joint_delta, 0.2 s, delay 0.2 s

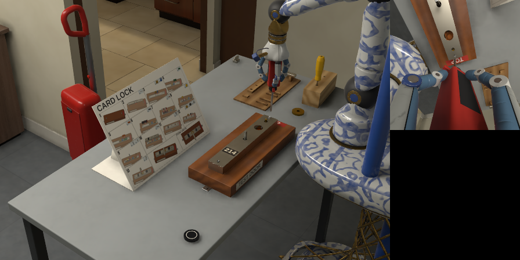R joints 6 -5 12 126 0 59 52, 362 31 233, 1 -1 -100, 69 -73 2, 38, tips 0 -22 145, 22 17 145, -29 11 146. Torso joints 581. Base. Camera -427 1508 1151, 50 -66 -56, -79 -61 0

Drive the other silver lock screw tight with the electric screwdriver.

R496509507513492476516485t500526485i466480476m539481475 B500500500
